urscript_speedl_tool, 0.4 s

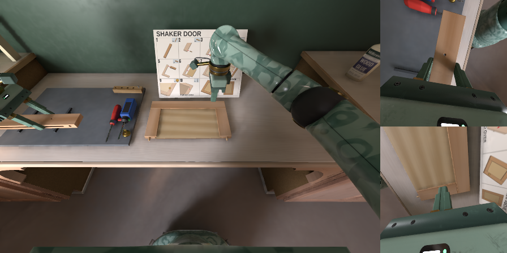R 95 391 441, 0 100 0, 1 0 100, 0. L -508 382 318, 42 91 2, 3 1 -100, 50. Base. Head 0 53. Camera 1270, 0 80 60, 100 0 0

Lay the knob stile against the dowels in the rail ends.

speedl(in_tool([0.000, 0.000, 0.000, 0.00, 0.00, 0.00]), a=5) # right
rq_move(255) # right
speedl(in_tool([0.002, 0.000, -0.006, 0.00, 0.00, 0.00]), a=5) # left
rq_move(164) # left
set_base([0.000, 0.000, 0.000])
set_head([0.00, 0.00])
